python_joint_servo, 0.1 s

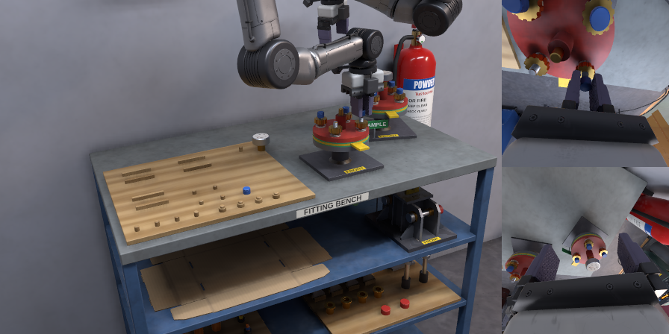R joints 8 22 -22 112 15 -108 0, 417 -243 292, 10 -13 -99, 43 -89 16, 94. L joints -7 -1 -73 94 -7 -92 69, 99 -114 161, 0 0 -100, -7 -100 0, 18. Torso joints 715. Base. Camera -942 685 609, 83 -37 -42, -44 -90 -6
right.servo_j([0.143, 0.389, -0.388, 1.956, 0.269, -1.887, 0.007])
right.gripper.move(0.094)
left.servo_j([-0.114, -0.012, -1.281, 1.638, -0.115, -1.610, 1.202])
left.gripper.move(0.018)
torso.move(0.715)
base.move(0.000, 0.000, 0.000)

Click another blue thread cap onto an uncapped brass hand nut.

left.servo_j([-0.114, -0.012, -1.280, 1.629, -0.115, -1.602, 1.202])
left.gripper.move(0.000)
